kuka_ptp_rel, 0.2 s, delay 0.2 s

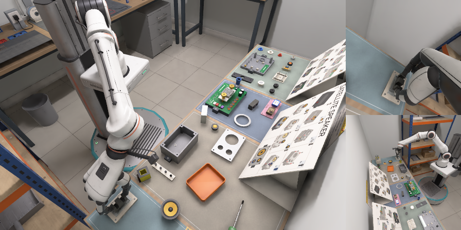R joints 45 41 77 -58 58 68, 506 -588 909, 0 0 -100, -24 -97 0, 29, tips 21 33 176, 21 103 178, 9 64 89, -14 61 79, -31 60 72. Torso joints 494. Camera 815 -714 1609, -32 58 -75, 90 43 -5

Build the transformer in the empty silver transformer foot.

PTP_REL {A1 0.01, A2 0.46, A3 0.23, A4 -0.25, A5 -0.61, A6 0.82}
GRIP(13.5)
